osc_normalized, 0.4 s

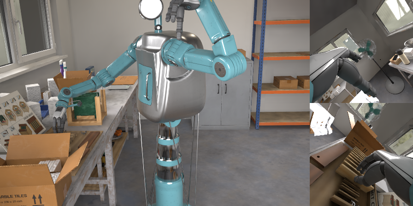R 559 -120 104, 11 21 -97, 47 85 24, 17, tips 15 31 124, 24 63 125, 6 63 125. L 215 564 631, 40 33 -86, -57 -64 -51, 96, tips 15 12 123, 21 -106 124, 4 -106 125. Base. Camera 630 1431 666, -35 -90 -27, -93 37 -3

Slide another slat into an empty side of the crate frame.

[0.025, 0.121, -0.138, 0.011, -0.010, 0.063, 0.64, 0.000, 0.000, 0.000, 0.000, 0.000, 0.000, 0.000, 0.000, 0.000, 0.000, 0.000, 0.000, 0.000, 0.000, 0.000, -1.00, 0.000, 0.000, 0.000, 0.000, 0.000, 0.000, 0.000, 0.000, 0.000, 0.000, 0.000, 0.000]
